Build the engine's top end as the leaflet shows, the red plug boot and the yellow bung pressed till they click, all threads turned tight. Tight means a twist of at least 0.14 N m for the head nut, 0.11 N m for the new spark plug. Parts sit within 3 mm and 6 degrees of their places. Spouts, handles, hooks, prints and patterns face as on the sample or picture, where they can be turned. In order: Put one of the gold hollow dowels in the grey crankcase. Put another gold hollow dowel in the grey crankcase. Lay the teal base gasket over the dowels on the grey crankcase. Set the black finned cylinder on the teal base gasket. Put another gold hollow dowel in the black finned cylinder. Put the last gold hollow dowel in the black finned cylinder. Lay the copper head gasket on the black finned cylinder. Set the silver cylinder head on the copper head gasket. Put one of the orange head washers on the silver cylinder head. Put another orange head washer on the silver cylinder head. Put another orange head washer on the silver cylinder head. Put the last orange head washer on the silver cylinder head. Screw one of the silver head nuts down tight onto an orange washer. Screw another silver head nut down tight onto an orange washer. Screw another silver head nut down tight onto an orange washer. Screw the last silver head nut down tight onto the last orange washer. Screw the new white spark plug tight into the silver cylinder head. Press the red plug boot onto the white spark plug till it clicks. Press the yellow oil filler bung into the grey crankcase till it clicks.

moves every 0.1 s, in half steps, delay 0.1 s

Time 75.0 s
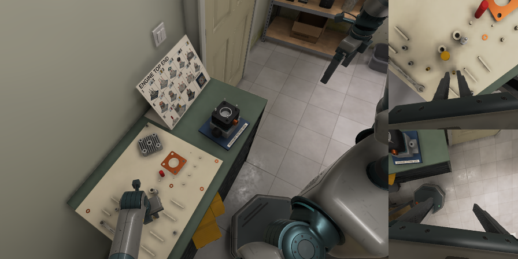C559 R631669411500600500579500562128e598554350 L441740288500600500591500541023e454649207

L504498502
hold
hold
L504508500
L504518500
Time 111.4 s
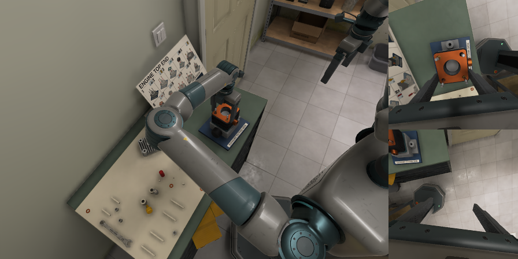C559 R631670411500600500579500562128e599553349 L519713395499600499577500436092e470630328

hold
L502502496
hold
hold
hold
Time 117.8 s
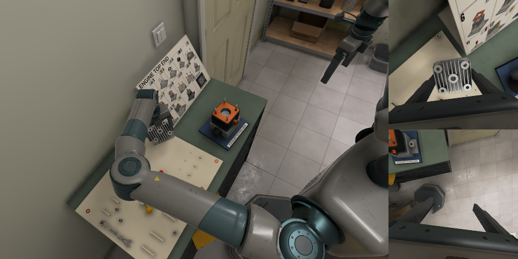C559 R631669411500600500579500562128e599553349 L447724380500600500587500550104e449639296

L615422528500486500500e525450538
L617422527499484497500e528452541
L617424527499484497500e532452545
L619426528501484498500
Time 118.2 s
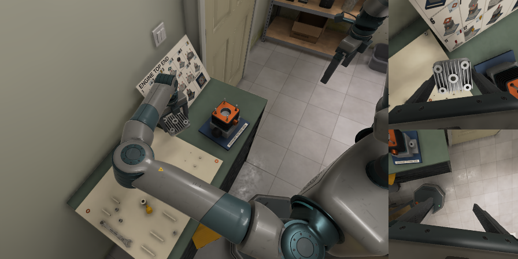C559 R631669411500600500579500562128e599553349 L470710386500600500581500559104e454628303

L619430528500486500500
L619434528500484500500
L621436529500484500500
L625444530500484500500
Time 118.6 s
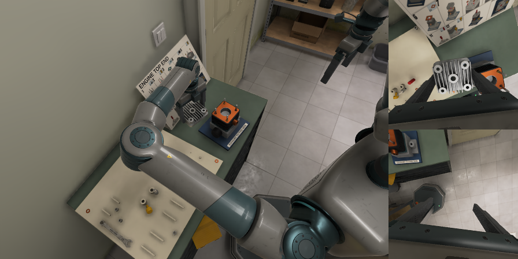C559 R631669411500600500579500562128e599553349 L488700390500600500576500565104e459622309

L627454529500484500500
L626470531500484500500
L623486529501484498500e562480566
L607504525501486498500
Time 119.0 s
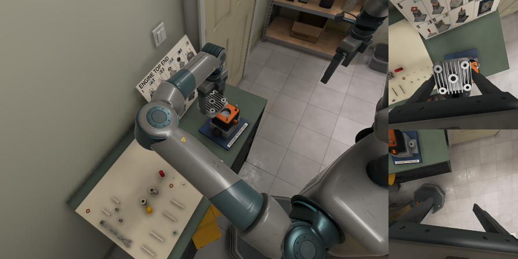C559 R631670411500600500579500562128e599553349 L510693396499600500569500573104e469615320

L584520518501488498500
L550530510
L523534502
L505524498500500500500
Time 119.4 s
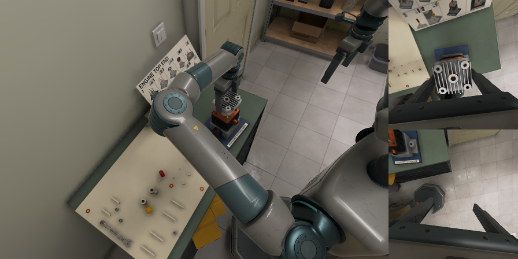C559 R631670411500600500579500562128e599553349 L523697400500600500564500577104e477614329

hold
hold
hold
hold
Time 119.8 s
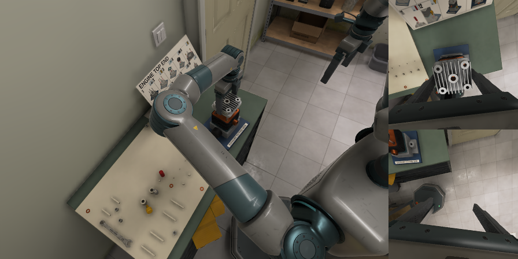C559 R631670411500600500579500562128e599553349 L524700400500600500564500577104e478616330

hold
hold
L498496495
hold
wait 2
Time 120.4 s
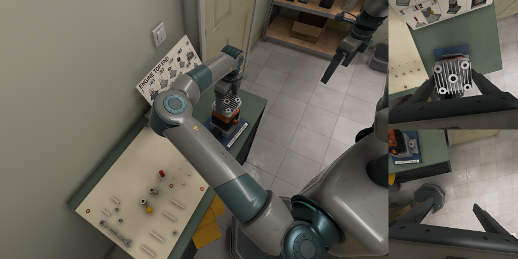C559 R631670411500600500579500562128e599553349 L523700399500600500564500577104e477616330

hold
L501500498
L501506498
L501510498
L501512498
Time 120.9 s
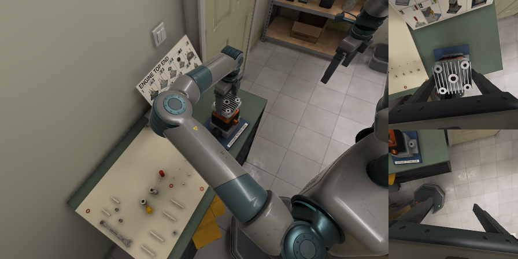C559 R631670411500600500579500562128e599553349 L523701399500600500564500577104e477617330

L502512496
L502510496
L502506496
hold
